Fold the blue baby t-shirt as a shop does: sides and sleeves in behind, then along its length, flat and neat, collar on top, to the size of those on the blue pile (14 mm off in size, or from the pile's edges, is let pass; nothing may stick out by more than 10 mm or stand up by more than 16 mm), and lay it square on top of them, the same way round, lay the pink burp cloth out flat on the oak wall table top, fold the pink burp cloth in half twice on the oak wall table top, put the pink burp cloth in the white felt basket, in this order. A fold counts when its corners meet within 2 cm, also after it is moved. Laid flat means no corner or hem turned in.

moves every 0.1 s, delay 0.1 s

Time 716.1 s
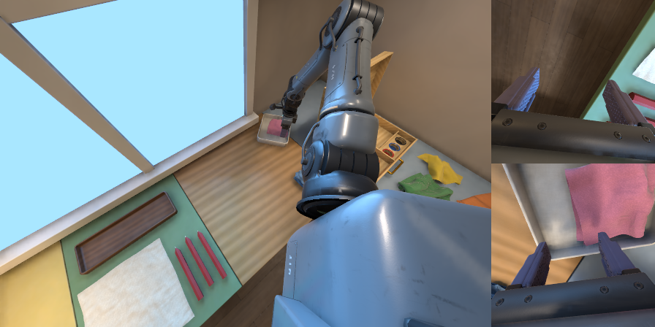C560 R554679406500600500526500596070e562543366 L479677185500600500424500565094e448590121 E423560

hold
hold
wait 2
R501500499500496499500
R501501498501492499500
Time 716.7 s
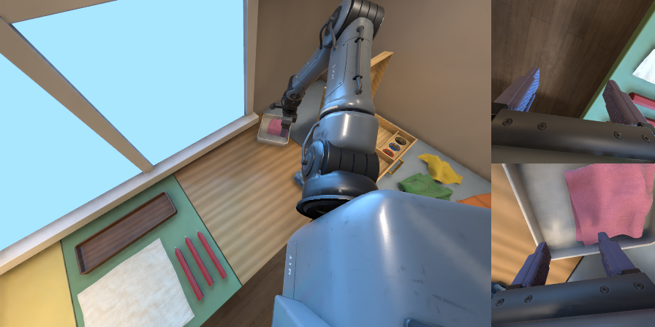C560 R554679406500600500526500597070e562543366 L479677185500600500424500565094e448590121 E423560

R501501497501490498500
R502501496501488498500
R502500496502487498500
R502501496502487498500
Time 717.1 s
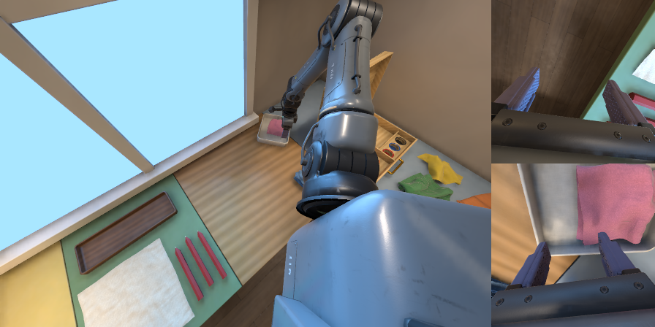C560 R555679404503600502507497600070e560542366 L479677185500600500424500565094e448590121 E423560

R502501496501487498500
R503501496501486497500
R503501496502485497500
R502501495502485498500
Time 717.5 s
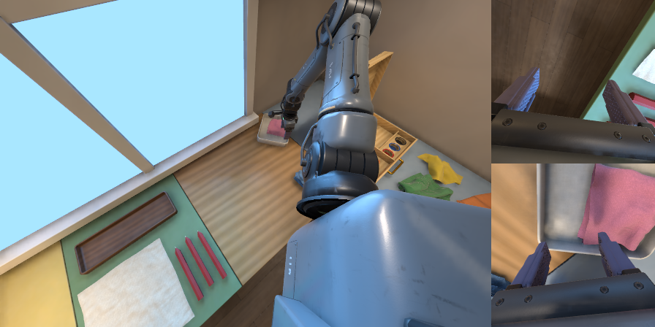C560 R556679403506600506485495599070e559541366 L479677185500600500424500565094e448590121 E423560

R502501495501485497500
R502501496502485497500
R503501496502484497500
R503501495502484497500
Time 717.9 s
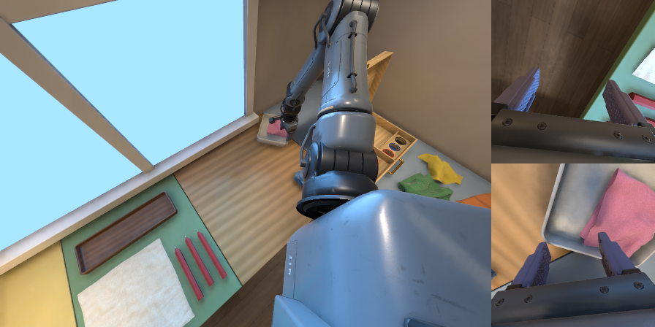C560 R557680401508599510464494593070e557540366 L479677185500600500424500565094e448590121 E423560

R503501495502484497500
R502501495501484498500
R502502495501484498500
R502501496502484497500
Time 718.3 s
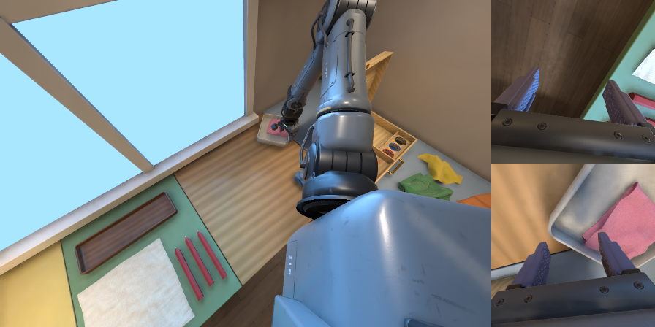C560 R558680398509598515440494579070e555539366 L479677185500600500424500565094e448590121 E423560

R502501495502484497500
R502501496502485497500
R502501496501485497500
R501501496501486498500
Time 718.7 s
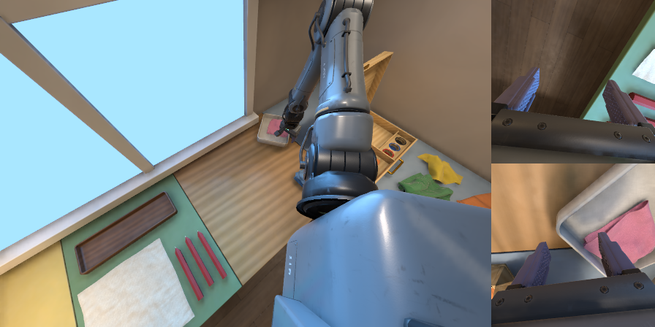C560 R559681396510598520422495562070e553539366 L479677185500600500424500565094e448590121 E423560

R501501496502487498500
R502501496502487498500
R502501497501487498500e501500500
R501500497501488498500
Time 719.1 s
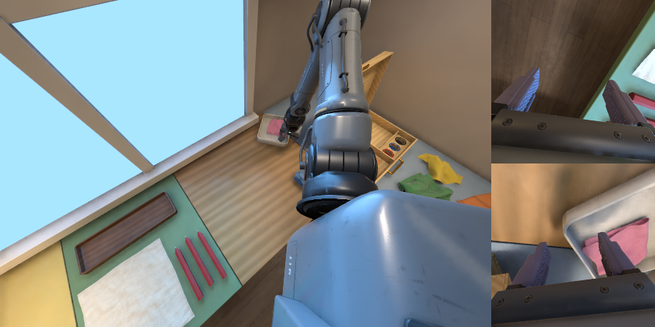C560 R560681395508597524411496545070e553539366 L479677185500600500424500565094e448590121 E423560

R501501496501490498500
R502501497501492498500
R501500498501495499500
R500500500
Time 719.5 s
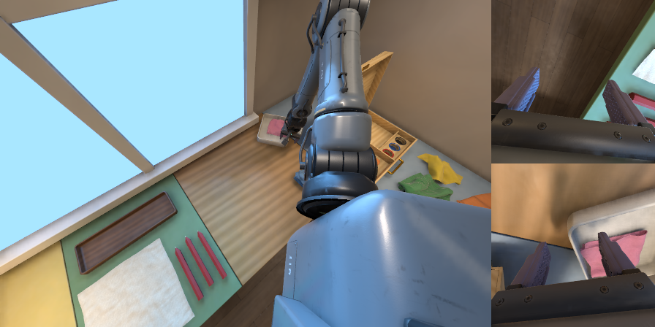C560 R560681394507596527406498534070e552539366 L479677185500600500424500565094e448590121 E423560

hold
hold
R502499503498500501497
R504498506497500501493
R505498509497500501500
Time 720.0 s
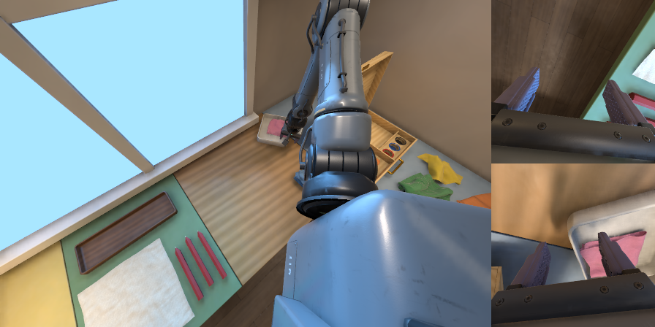C560 R560682394507596526406498533070e553539366 L479677185500600500424500565094e448590121 E423560

R505499509497500501489
R506499509496500501500
R507499509496500501495
R506499510496500501500
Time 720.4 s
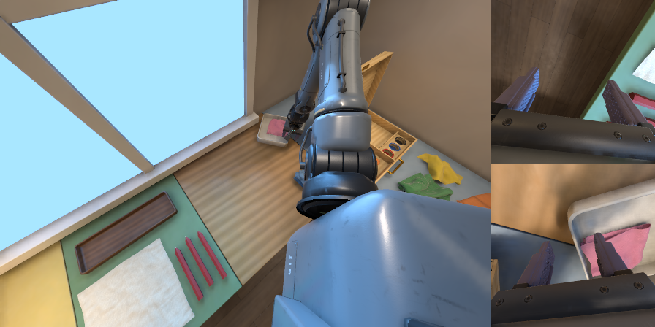C560 R563681398505598520406498533059e553539366 L479677185500600500424500565094e448590121 E423560

R506500510495500501495
R506500511495500501500
R506500511495500501497
R505500511496500501500
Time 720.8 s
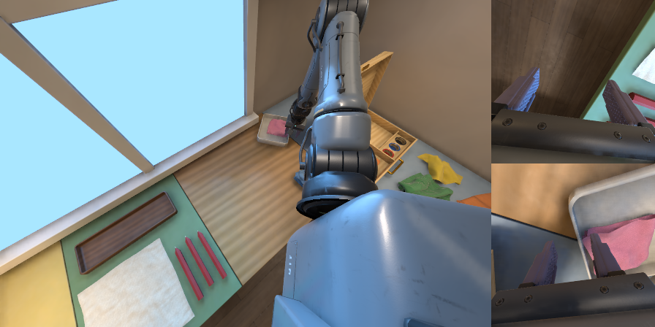C560 R566681403504599514406499534050e553541367 L479677185500600500424500565094e448590121 E423560

R505500512496500501500
R505501512496500501500
R505502513496500501495
R504502513497500501500
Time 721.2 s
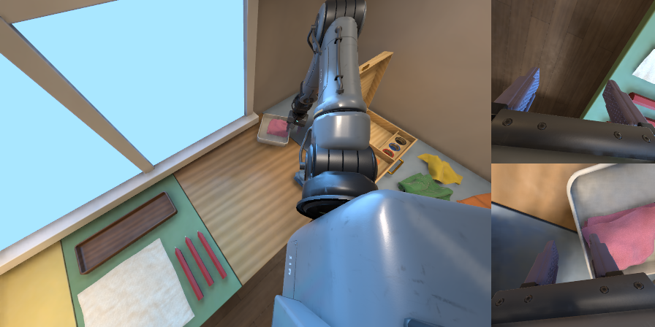C560 R568681408502600506406500534042e555545368 L479677185500600500424500565094e448590121 E423560

R504503511497500501500
R503504508496500501500
R502504505497500501500
R501506503
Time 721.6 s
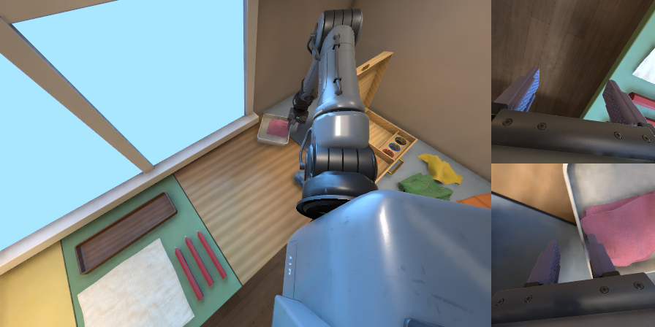C560 R570682413501600501406500534042e556549369 L479677185500600500424500565094e448590121 E423560

R500509501
R500511500
R500511500
R500510500
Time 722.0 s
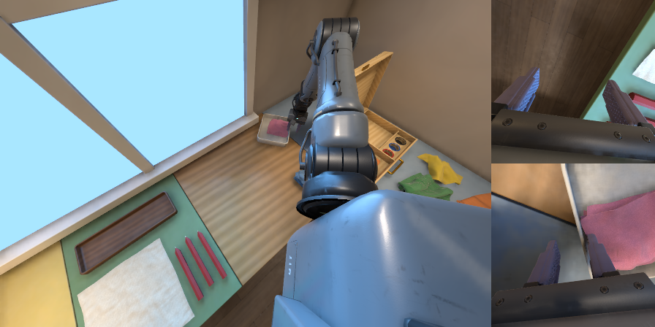C560 R570686413500600500406500534042e557553369 L479677185500600500424500565094e448590121 E423560

R500510500
R500509500
R500509500499500500500
R500508501
